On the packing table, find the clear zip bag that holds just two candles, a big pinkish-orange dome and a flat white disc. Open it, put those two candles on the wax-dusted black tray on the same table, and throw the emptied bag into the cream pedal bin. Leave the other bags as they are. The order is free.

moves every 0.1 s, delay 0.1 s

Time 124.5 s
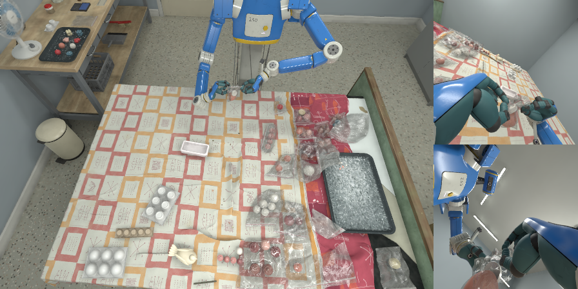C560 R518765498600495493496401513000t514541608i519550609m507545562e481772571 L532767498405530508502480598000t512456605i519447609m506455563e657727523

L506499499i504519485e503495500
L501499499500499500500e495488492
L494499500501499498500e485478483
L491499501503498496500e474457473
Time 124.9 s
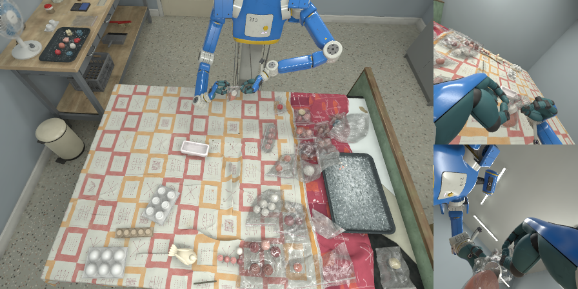C560 R518765498600495493496401513000t514541608i519550609m507545562e481772571 L531767498405530508502480598000t512456606i519447609m506455563e656725521

L490498502504497495500e457433466
Re500499498 L489498505505498495500e436414467
L490500507506499494500e416406478
L498499501504497493500e403405496
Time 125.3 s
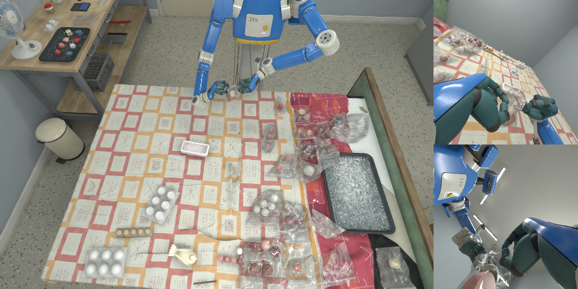C560 R517765498600495493496401513000t513543606i520548608m507545562e480771571 L527768499407536508497472596000t512456605i519447609m506455563e629691508

Rt508519486 L503497496501497494500e411425511
Rt508519487 L503497496500498495500e428450518
L500498501502498496500e419460529
L501498500502498496500e415468538
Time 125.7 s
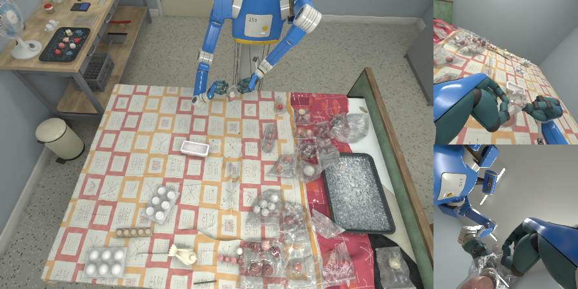C560 R516765498600495493496401513000t513543606i520548608m507545562e480771571 L527768498409542505492471595000t512456605i519447609m506455563e595666516

Le447483528
L501498500
Lt509482489i504518487
Rt505499500i500504500m500499505 Lt508486492i503514490m500500499
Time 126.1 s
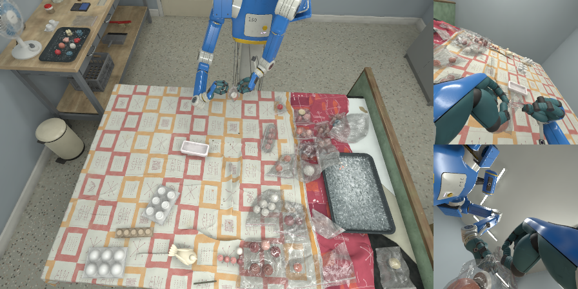C560 R516765498600494493495401513000t513543606i520548608m507545562e480772571 L527768497410544505491471595000t512456605i519447609m506455563e582662523

Rt504498500m500499507 Lt507490495i502511493
Ri500505500m500499508 Lt507491496i502510494
Rt504507495i502494495m500500501
Rt502504498i501497498m500500497 Lt507490495
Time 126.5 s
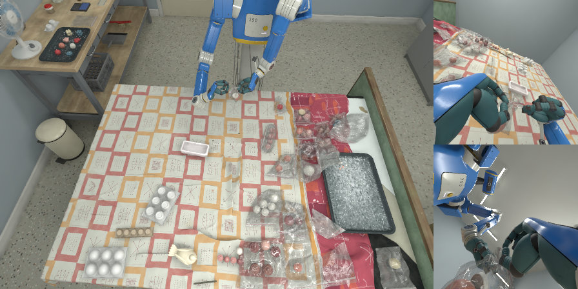C560 R517765498600495493496401513000t516541606i520553608m507544570e480772571 L528768497410544505490470595000t512456606i519447609m506455562e582662523

Rt501501499i499499499m500500497 L501498502m500500501
Ri498500500m500500498
Rm500501500
Rm500500501
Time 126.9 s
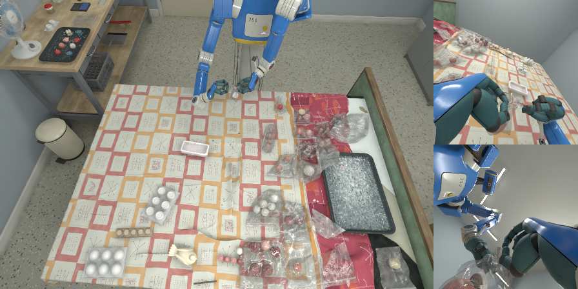C560 R516765498600495493496401513000t516542605i521552607m507544566e480772571 L528768497411544505490470595000t512456606i519447609m506455563e582662523

hold
Li502510493
hold
hold
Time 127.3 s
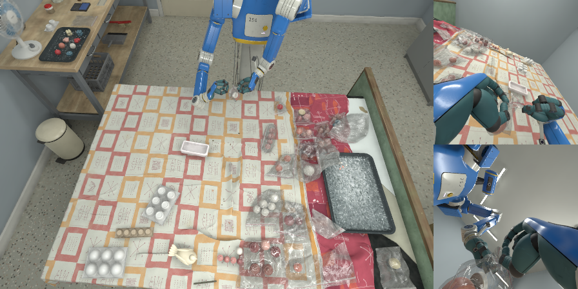C560 R516765498600495493496401513000t516542605i521552608m507544568e480772571 L528768498411544505490471595000t512456606i520447609m506455563e582662523

hold
hold
hold
hold
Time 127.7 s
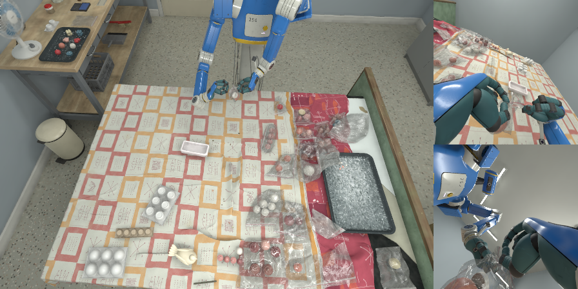C560 R516765498600495493496401513000t516542605i521552608m507544568e480772571 L528768497411544505490471595000t513456606i521447609m506455563e582662523

hold
hold
hold
hold
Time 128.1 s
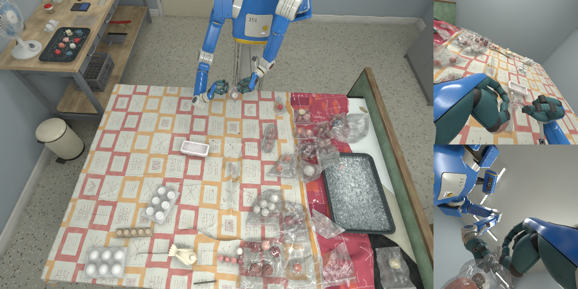C560 R516765498600495493496401513000t516542605i521552608m507544568e480772571 L528768497411544505490471595000t513456606i521447609m506455563e582662523

hold
Rt501501500
hold
R497497500500500504500t501499500i500500499m500500501
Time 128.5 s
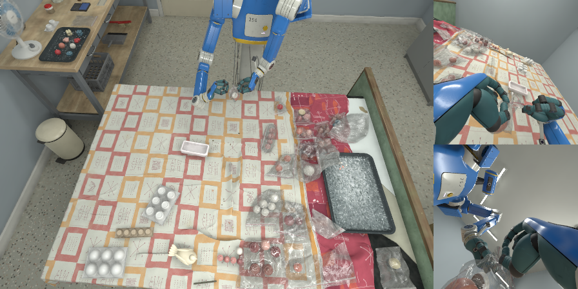C560 R516765498600495493496401513000t516542605i521552608m507544568e480772571 L528768497411544505490471595000t513456606i521447609m506455563e582662523

R491495498501501511500t501495500i500505500m500500503
R487493496502502517500t500489502i499510501m500500506
R485493495503502519500t500489501i499511501
R485492495502501518500
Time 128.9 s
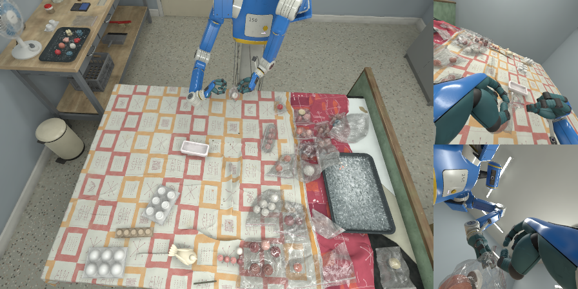C560 R511765496598516491517402510005t516532607i520561608m507543573e472768573 L528768497411544505490471595000t513456606i521447609m506455563e582662523

R486492494502501518500t501497500i499503500
R488493494502501519500t501500500i499500500
R490494493502502519500i498500500e476482497
R493494491502502518500i499499500e479481494
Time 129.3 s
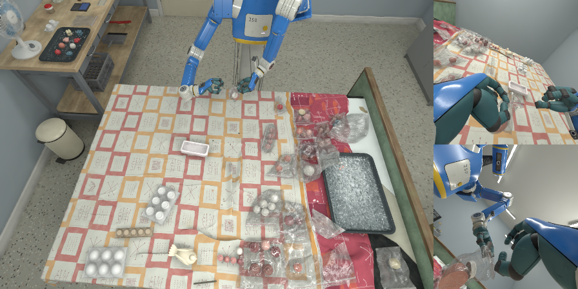C560 R505763493590542490542410506009t517530606i519564608m507544574e462762572 L528768497411544505490470595000t513456606i521447609m506455563e582662523

R496495489502502518500e483481490
R500496487502501518500t500501500
R502496485502501519500
R503497484502502519500
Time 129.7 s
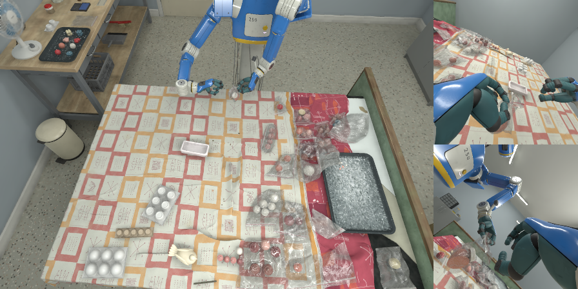C560 R503763487576564491564423501008t517530607i518563608m507544574e456754568 L528768497411544505490471595000t513456606i521447609m506455563e582662523

R504497484502502519500
R504498485502501518500
R504497485502501518500
R506498484502502519500
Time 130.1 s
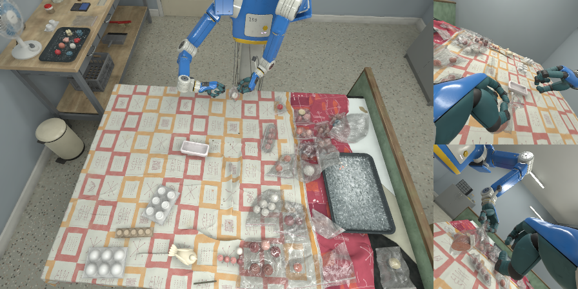C560 R504764480556582493582443497008t517531606i518563608m507544574e453747561 L528768498411544505490471595000t513456606i521447609m506455563e582662523

R509500485502502519500
R514502486502502519500
R519503488502501518500
R522505489502501518500
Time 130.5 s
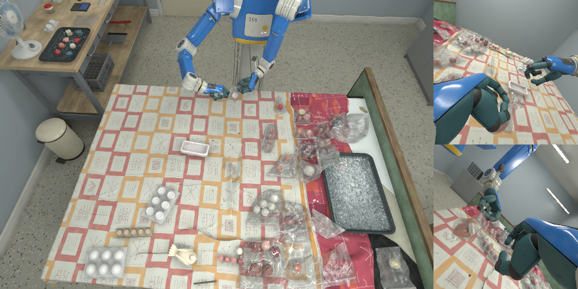C560 R508766474532595496594468493008t517531606i518563608m507544574e454740553 L528768497411544505490471595000t513456606i521447609m506455563e582662523

R525507489502502519500
R526508489501502519500e514485476
R527508489501501518500e518485474
R527508489502501518500e522485474
